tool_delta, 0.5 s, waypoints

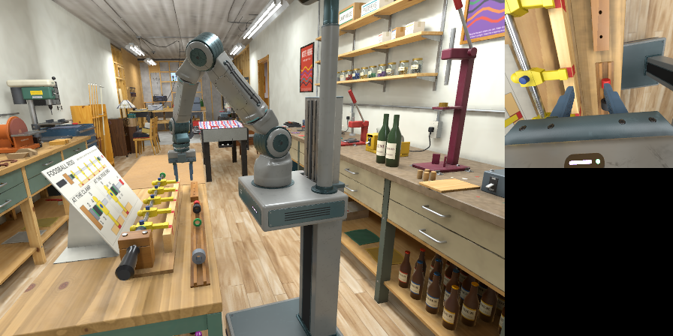R -300 337 1164, 0 100 0, 98 0 20, 49. Base. Camera 457, -1 25 97, 100 3 0

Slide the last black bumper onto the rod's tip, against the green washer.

R405541534500500500500
